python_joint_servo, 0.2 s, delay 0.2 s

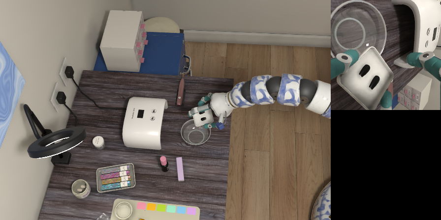R joints 8 3 -19 24 -30 -20 21, 829 -107 104, 71 -1 -70, 58 -56 60, 74, tips 0 -49 147, 35 20 146, -39 23 147. Torso joints 700. Camera 732 661 1382, 15 -51 -85, -99 -14 -9
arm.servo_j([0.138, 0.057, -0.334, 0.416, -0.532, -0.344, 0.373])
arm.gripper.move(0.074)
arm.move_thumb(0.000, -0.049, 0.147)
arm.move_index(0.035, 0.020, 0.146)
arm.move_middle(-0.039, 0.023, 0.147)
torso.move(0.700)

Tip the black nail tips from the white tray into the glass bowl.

arm.servo_j([0.037, 0.082, -0.256, 0.416, -0.501, -0.385, 0.162])
arm.gripper.move(0.059)
arm.move_thumb(0.000, -0.046, 0.147)
arm.move_index(0.036, 0.021, 0.146)
arm.move_middle(-0.036, 0.020, 0.147)
